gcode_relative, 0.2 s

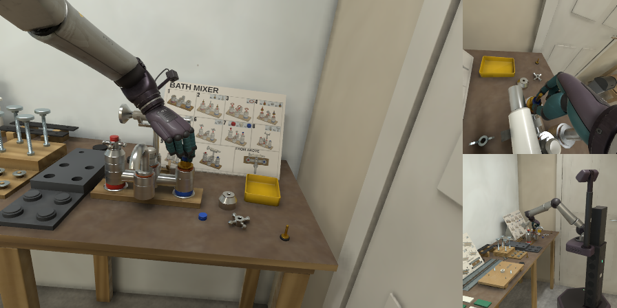R 639 -8 130, 28 -14 -95, -34 -94 4, 6, tips 15 31 124, 15 62 126, 6 44 72, -10 40 64, -21 39 58. Base. Camera 35 -284 407, 90 23 -36, 29 -95 12

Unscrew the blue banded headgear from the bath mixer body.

G91 G1 X0.2 Y-0.2 Z-0.2 A0.0 B0.0 C9.0 S0.0
M100 (thumb) -1.0 -2.6 0.8
M100 (index) -0.9 2.6 0.7
M100 (middle) 0.1 0.2 -2.3
M100 (ring) 0.1 -0.1 -2.4
M100 (little) 0.8 1.1 -1.8
